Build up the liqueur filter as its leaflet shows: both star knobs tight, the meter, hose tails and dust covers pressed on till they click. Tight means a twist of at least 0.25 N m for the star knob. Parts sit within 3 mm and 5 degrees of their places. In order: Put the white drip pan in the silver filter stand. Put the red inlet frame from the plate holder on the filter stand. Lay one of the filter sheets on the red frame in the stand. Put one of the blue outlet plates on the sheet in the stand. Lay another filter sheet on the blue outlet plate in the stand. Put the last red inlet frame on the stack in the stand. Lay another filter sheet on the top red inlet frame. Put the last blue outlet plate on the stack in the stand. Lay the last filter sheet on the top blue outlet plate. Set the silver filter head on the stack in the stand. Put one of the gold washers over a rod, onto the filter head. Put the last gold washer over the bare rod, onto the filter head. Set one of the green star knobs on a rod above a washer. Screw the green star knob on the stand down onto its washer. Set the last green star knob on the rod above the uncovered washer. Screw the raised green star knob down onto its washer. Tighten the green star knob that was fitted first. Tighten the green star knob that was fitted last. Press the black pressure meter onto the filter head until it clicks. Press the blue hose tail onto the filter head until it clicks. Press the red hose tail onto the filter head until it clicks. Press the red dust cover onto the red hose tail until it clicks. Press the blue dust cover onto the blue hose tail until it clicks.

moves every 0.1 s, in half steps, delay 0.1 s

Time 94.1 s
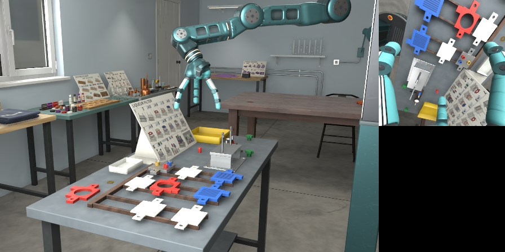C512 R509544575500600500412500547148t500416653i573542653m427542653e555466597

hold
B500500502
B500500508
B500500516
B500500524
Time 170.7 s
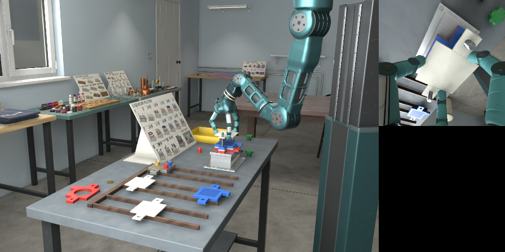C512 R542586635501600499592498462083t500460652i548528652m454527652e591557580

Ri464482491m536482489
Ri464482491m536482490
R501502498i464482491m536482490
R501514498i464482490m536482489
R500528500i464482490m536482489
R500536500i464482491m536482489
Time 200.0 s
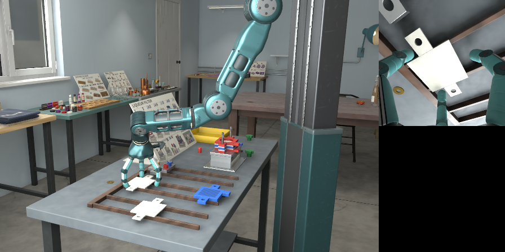C512 R459615564500600500513500401101t500440653i550529652m449529653e524541549

R502500501t500504500i490494500m510494500
Rt500507500i490494500m510494500
Rt500495500i490494500m499501500
Ri490494500
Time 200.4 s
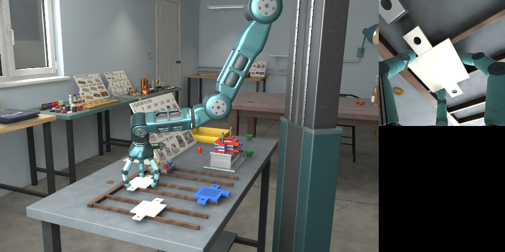C512 R459615564500600500513500401089t500441653i539522653m454527653e525541549

Rt500505500i496497499m506497499
Rt500520498i484491495m520488496
Rt500531496i473485489m533481491
Rt500530495i469482486m537479489
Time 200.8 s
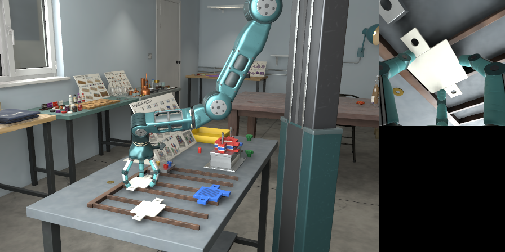C512 R459615564500600500513500401084t500443652i535520652m454526652e525541549

hold
hold
Ri470483487
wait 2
R500476500
R500454500
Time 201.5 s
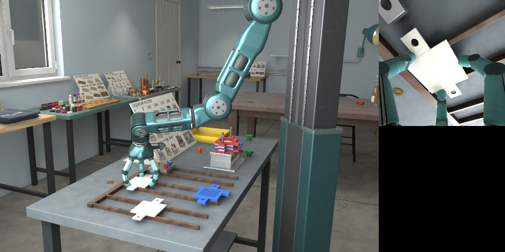C512 R459614564500600500513500401083t500443652i534520652m455526652e525541549

R498446499
R500454500
R500474500
R500492500
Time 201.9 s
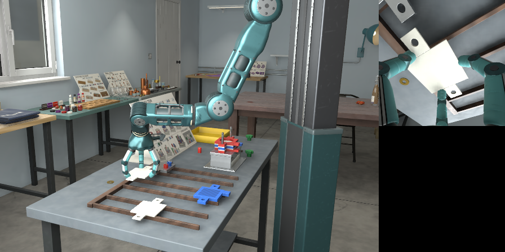C512 R459604564500600500513500401083t500443652i534520652m455526652e527541550

hold
hold
Ri470484487m536481489 B496500497
B483500489
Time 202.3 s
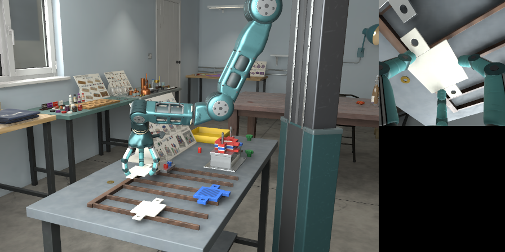C512 R459604565500600500513500401083t500443652i534520652m455526652e527541550

B467501479
Ri470484487m536481489 B457501473
Ri470484487m536481489 B456501474
Ri470484487m536481489 B463500478
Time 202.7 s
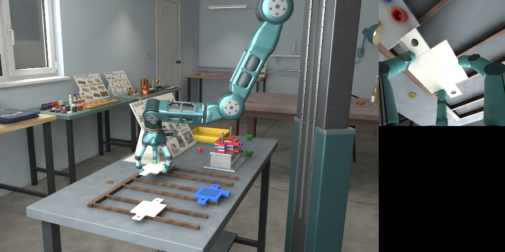C512 R476604577500600500505500400083t500443652i534520652m455526652e542541556

Ri470484487m536481489 B479500487
Ri470484487m536481489
Ri470484487m536481489
Ri470484487m536481489
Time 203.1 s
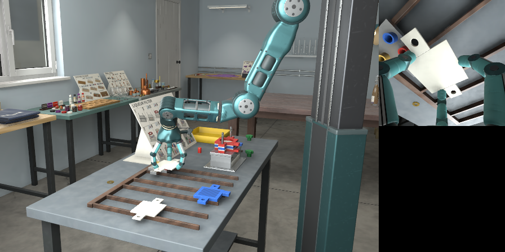C512 R481604579500600500503500400083t500443652i534520652m455526652e548541558

Ri470484487m536481489
Ri470484487m536481489
Ri470484487m536481489
Ri470485487m536481489
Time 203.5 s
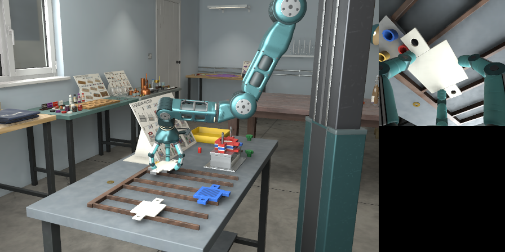C512 R482604580500600500503500400083t500443652i534520652m455526652e548541558

Ri470485487m536481489
Ri469485487m536482489
Ri470485487m536482489
R507494503i470485487m536482489
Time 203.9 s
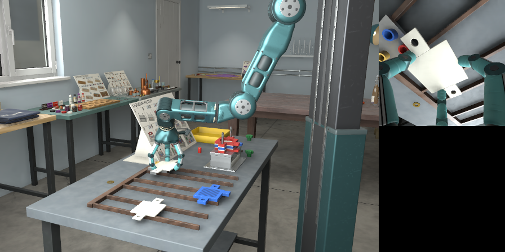C512 R481604580500600500503500400083t500443652i534520651m455526652e548541558

R522482515i469485487m536482489
R536470530500498500500i469485488m536482489
R554454548i469485488m537482489
R570440561500498500500i469485488m537482489
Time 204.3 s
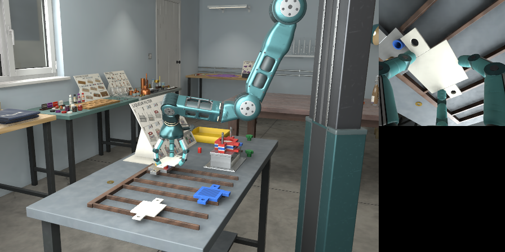C512 R487599584500600500504500400083t500443652i534520652m455526652e551543559

R581434567500498500500i469485487m537482489
R585434571500496500500i469485488m537482489
R587440574501496498500i469485488m537482489
R590448575501496498500i469485488m537482489
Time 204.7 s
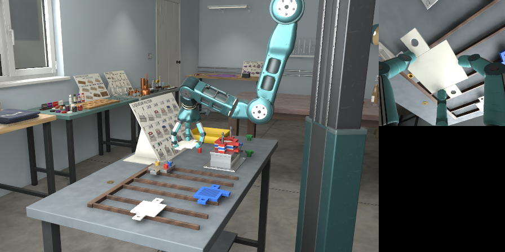C512 R506584600499600500506500400083t500443652i534520652m455526652e566547561

R591458578i469485488m537482489
R594468581501496498500i469485488m537482489
R598480583i469485488m537482489
R596488582503496499500i469486488m537482489
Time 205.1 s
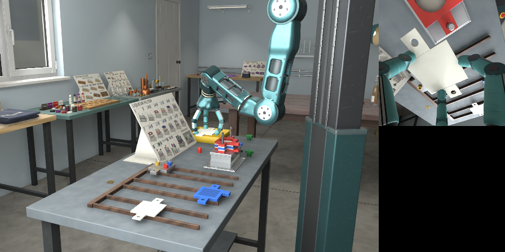C512 R526577617500600499509499400083t500443652i534520652m455526652e573547562

R590496575i469486488m537482489
R579500567503498499500i469486488m537483489
R560500550i469486488m537483489
R538500533500498500500i469486488m537483489
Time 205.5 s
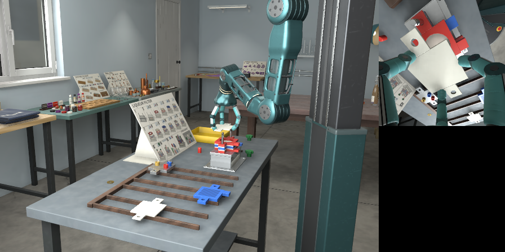C512 R543577631500600500510500401083t500443652i534520652m455526652e576547563

R517500516i469486488m537483489
Ri469486488m537483489
Ri469486488m537483489
Ri469486488m537483489
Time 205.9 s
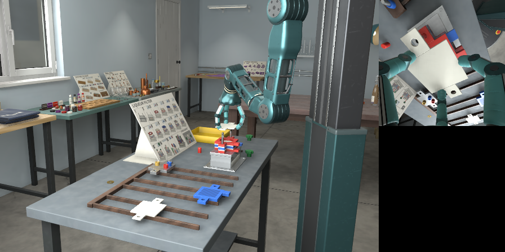C512 R545577633500600500511500401083t500443652i534520652m455526652e576547564

Ri469486488m537483489
R500504500501500498500i469486488m537483489
R500508500i469486488m537483489
R501510498i469486488m537483489
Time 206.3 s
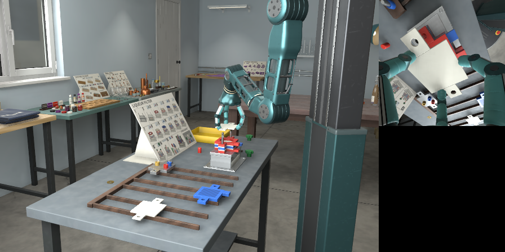C512 R545577633500600500511500401083t500443652i534520652m455526652e576547564

R499510497i469486488m537483489
R498510499i469486488m537483489
R500510500i469486488m537483489
R500510500i469487488m537483489
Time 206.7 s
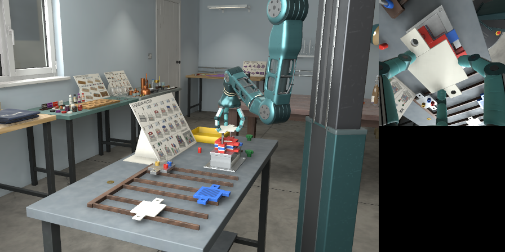C512 R545580633501600500511500401083t500443652i534520652m455526652e576547562

R500510500i469487488m537483489
R500510500i469487488m537483489
R500508500i469487488m537483489
Ri469487488m537484489
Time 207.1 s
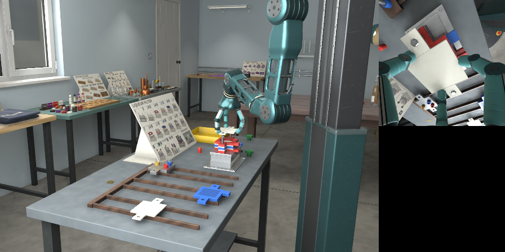C512 R545582633500600500511500401083t500443652i534520652m455526652e577548562

Ri469487488m537484489
Ri469487488m538484489
Ri469487488m538484489
R500502500i469487488m538484489
R500506500i469487488m538484489
R501510498500502500500i468487488m538484489
R501512498i468487488m538484489
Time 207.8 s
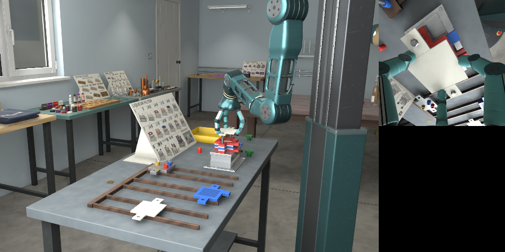C512 R545583633500600500511500401083t500443652i534520652m455526652e577548561

R500512500i468487488m538484489
R500512500i468487488m538484489
R500510500i468487488m538484489
R500506500i468487488m538484489
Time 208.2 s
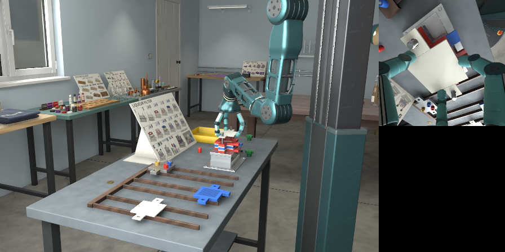C512 R545585633500600500510500401083t500443652i534520652m455526652e577548561

Ri468487488m538484489
Ri468487488m538484489
Ri468487488m538484489
R500504500i468487488m538484489
R500518500i468487488m538484489
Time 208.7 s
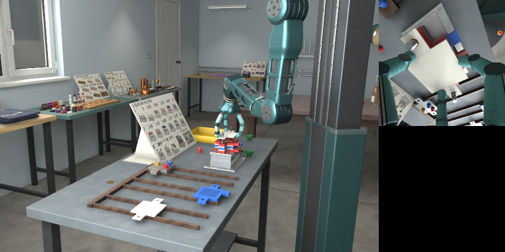C512 R545586633500600500510500401083t500443652i534520652m455526652e578548560

R500528500t500528496i468487488m538484489
R500528500i468487488m538484489
R500520500i468487488m538484489
Ri468487488m538484489
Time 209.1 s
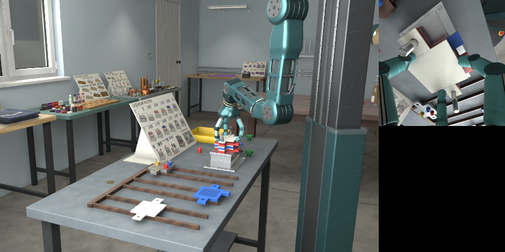C512 R545591633501600500510500401083t500443652i534520652m455526652e578548560

Ri468487488m538484489
Ri468487488m538484489
Ri468487488m538484489
Rt500520498i477490493m527488494
Rt500506500i493497499m508497500
Rt500499500i501500500m499500500
Rt500499500
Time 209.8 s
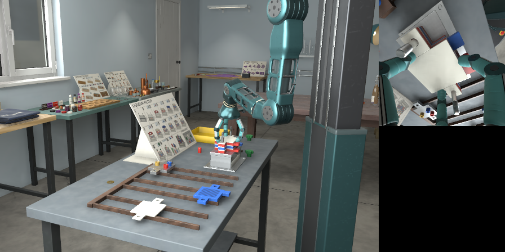C512 R545591633500600500510500401084t500442652i535520652m454526652e578548559

Rt500498500i501501500m499501500
Rt500498500i501501500m499501500
Rt500494500i507504500m495503500
Rt500488500i518511500m489506500
Rt500483500i523513500m484509500
